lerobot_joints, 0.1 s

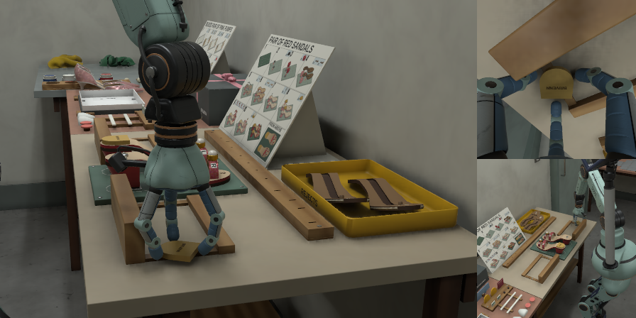R joints 44 45 100 10 29 -82, 345 -361 24, 0 -1 -100, 87 49 0, 61, tips 0 -39 146, 33 19 147, -33 19 147. Torso joints 280. Base. Camera 192 -1171 377, 28 92 -27, 96 -28 1
{"j1.pos": 43.8, "j2.pos": 44.7, "j3.pos": 100.5, "j4.pos": 10.5, "j5.pos": 29.4, "j6.pos": -82.2, "grip.pos": 43, "thumb_x.pos": 0.0, "thumb_y.pos": -38.5, "thumb_z.pos": 146.4, "index_x.pos": 32.8, "index_y.pos": 18.8, "index_z.pos": 146.7, "middle_x.pos": -33.5, "middle_y.pos": 18.8, "middle_z.pos": 146.7, "t1.pos": 280.4, "forward.pos": 0.0, "left.pos": 0.0, "turn_left.pos": 0.0}

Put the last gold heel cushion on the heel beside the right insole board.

{"j1.pos": 43.7, "j2.pos": 45.5, "j3.pos": 100.4, "j4.pos": 10.8, "j5.pos": 28.5, "j6.pos": -82.5, "grip.pos": 42, "thumb_x.pos": 0.0, "thumb_y.pos": -37.8, "thumb_z.pos": 146.3, "index_x.pos": 33.0, "index_y.pos": 18.8, "index_z.pos": 146.7, "middle_x.pos": -33.1, "middle_y.pos": 19.1, "middle_z.pos": 146.0, "t1.pos": 280.4, "forward.pos": 0.0, "left.pos": 0.1, "turn_left.pos": 0.0}
